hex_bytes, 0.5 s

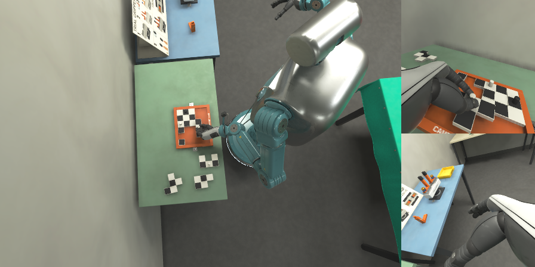R 368 1153 902, -77 59 -22, 1 35 94, 96, tips 15 -12 123, 21 106 124, 4 106 125. L -22 1340 335, -53 66 54, 71 0 70, 1, tips 15 -36 125, 15 -60 126, 6 -44 66. Base. Camera 1399, -1 98 22, 100 1 0

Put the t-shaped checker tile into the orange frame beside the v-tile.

8008008008008008000008008008008008008008008008007CA80282F80F7EC7E2FF0800800800800800800800800800800800800
